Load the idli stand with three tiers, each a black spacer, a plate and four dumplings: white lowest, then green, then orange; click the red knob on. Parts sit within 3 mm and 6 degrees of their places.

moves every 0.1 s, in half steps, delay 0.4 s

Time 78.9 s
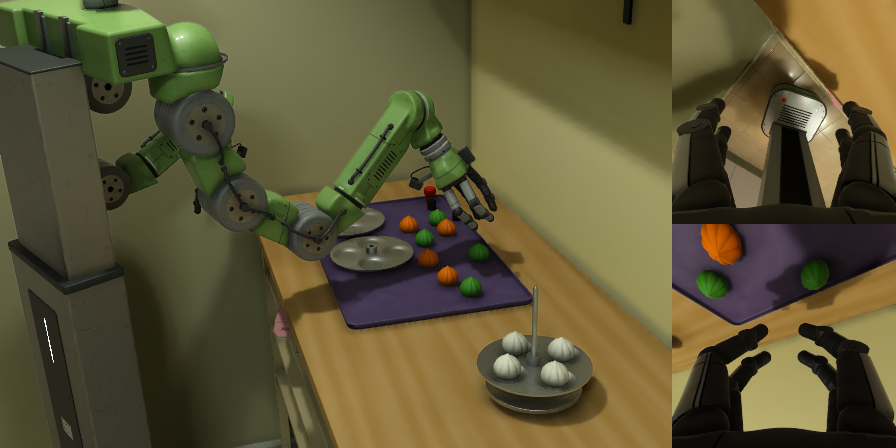C522 R564670663554583488527497596033t519475647i518524647m482524647r482476647e476664641 L426689735500600500583500444126t518574647i518426647m482426647r482574647e368653691

R496500613500474496500
R497502611500474496500
R497506611499474497500
R498512609499476497500
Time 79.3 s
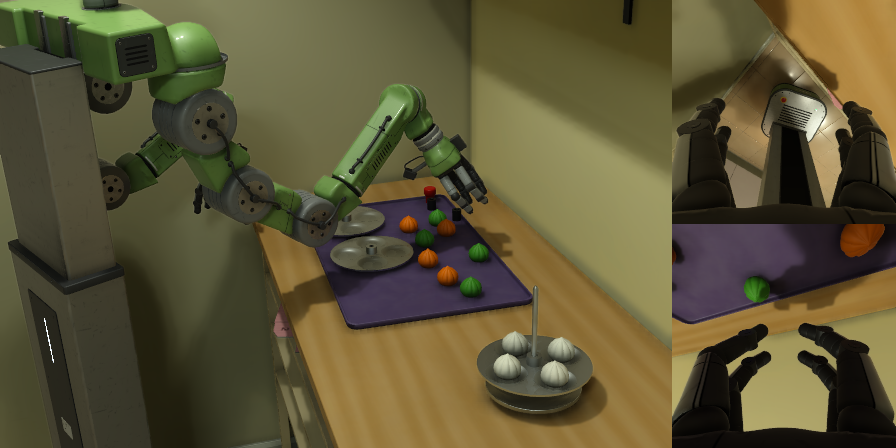C522 R563670687557582496510498600033t519475647i518524647m482524647r482476647e477661650 L426689735500600500583500444126t518574647i518426647m482426647r482574647e368653691

R496520602499482497500
R496530589499488497500
R497534558501494498500
R498534528
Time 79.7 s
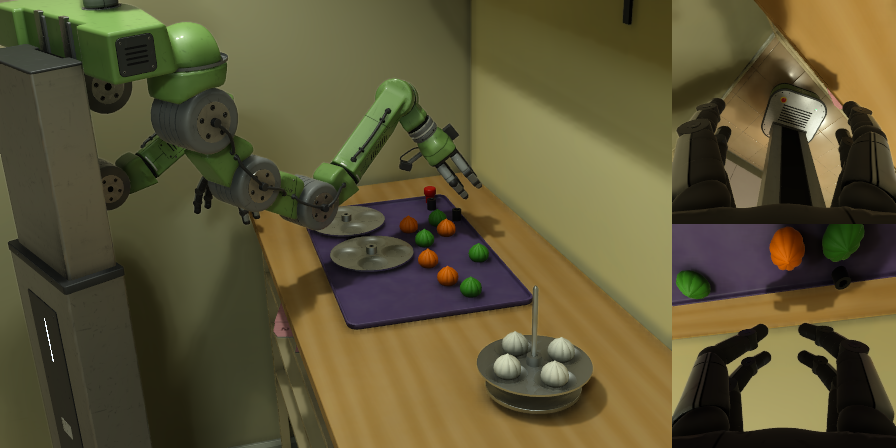C522 R563671711559581506492499600033t519475647i518524647m482524647r482476647e477656660 L426689735500600500583500444126t518574647i518426647m482426647r482574647e368653691

R500522504
hold
hold
hold
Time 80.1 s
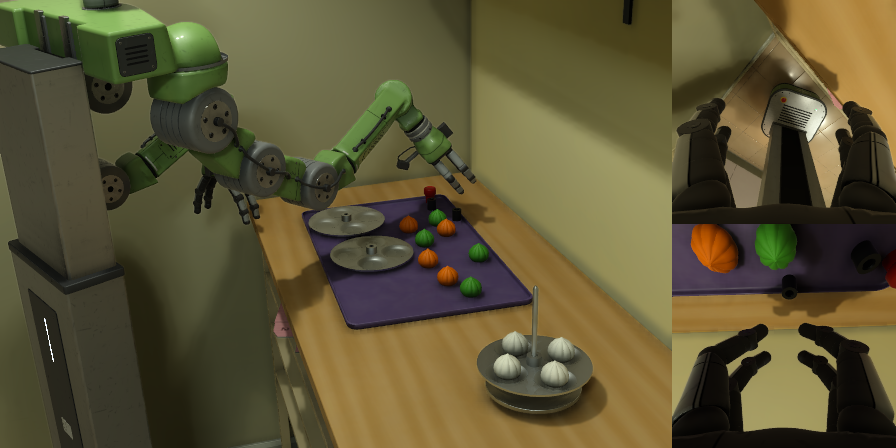C522 R562677730559580510483501598033t519475647i518524647m482524647r482476647e477650668 L426689735500600500583500444126t518574647i518426647m482426647r482574647e368653691

hold
hold
hold
R499500497
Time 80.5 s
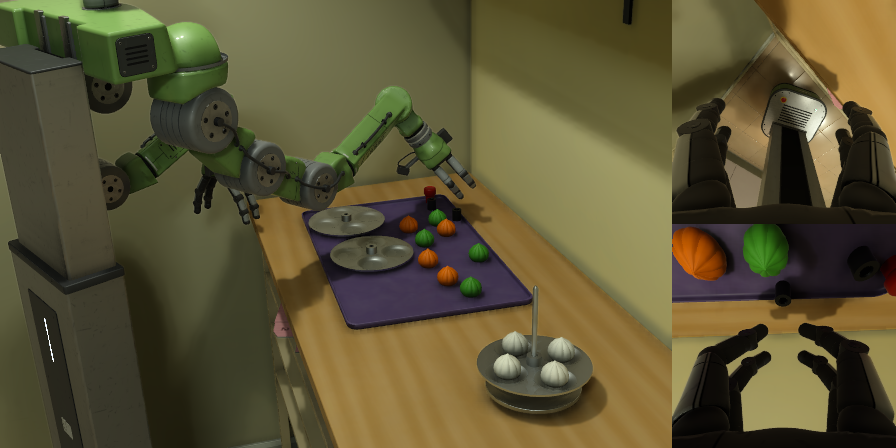C522 R562680731559580510482500598033t519475647i518524647m482524647r482476647e477651668 L426689735500600500583500444126t518574647i518426647m482426647r482574647e368653691

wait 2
R499498497
hold
R499506497
R498522499
R498538499
R498548499
R499546497
R499536497
